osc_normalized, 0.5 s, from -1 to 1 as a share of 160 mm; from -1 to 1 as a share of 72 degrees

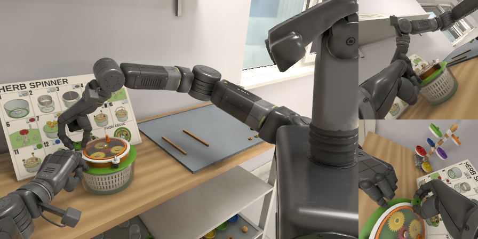R 644 -65 130, 0 0 -100, 92 40 -1, 15, tips 14 32 124, 24 61 125, 6 62 124, -9 40 60, -21 40 54. L 579 -8 96, 15 -75 -64, -12 63 -77, 0, tips 21 -44 80, 17 -51 125, 6 -44 74, -10 -40 66, -22 -39 60. Base. Camera 182 385 467, 30 -86 -40, -94 -34 2

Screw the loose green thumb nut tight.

[0.006, 0.004, -0.005, 0.003, -0.005, -0.799, 0.99, 0.002, -0.044, 0.027, 0.001, 0.022, 0.008, 0.000, 0.020, 0.014, -0.006, 0.010, -0.014, -0.004, 0.012, -0.014, 0.000, 0.002, 0.000, 0.000, 0.000, 0.000, 1.00, 0.000, 0.000, 0.000, 0.000, 0.000, 0.000, 0.000, 0.000, 0.000, 0.000, 0.000, 0.000, 0.000, 0.000, 0.000, 0.000, 0.000, 0.000]
